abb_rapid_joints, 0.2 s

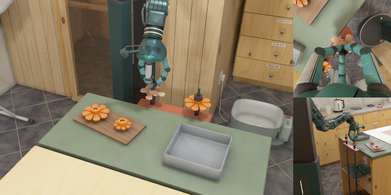R joints 43 25 77 -8 -61 -168, 446 -362 972, 1 -1 -100, -59 81 -2, 18, tips 0 -11 151, 14 8 152, -21 12 152. Torso joints 844. Base. Camera 1176 -997 1576, -63 53 -57, 64 77 1
MoveAbsJ [43.3,24.9,76.8,-7.5,-61.3,-168.3], vmax, fine, tool0;
g_MoveTo 18.1;
Set_thumb [0.0,-11.4,151.4];
Set_index [14.2,8.2,151.6];
Set_middle [-21.0,12.2,151.8];
Set_torso [844.1];
Set_base [0.0,0.0,0.0];

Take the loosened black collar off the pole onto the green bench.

MoveAbsJ [43.5,24.2,78.8,-7.1,-63.3,-168.7], vmax, fine, tool0;
g_MoveTo 3.3;
Set_thumb [0.0,8.6,139.1];
Set_index [-12.8,-5.8,133.5];
Set_middle [7.6,-4.7,133.2];
Set_base [-0.3,0.0,0.0];
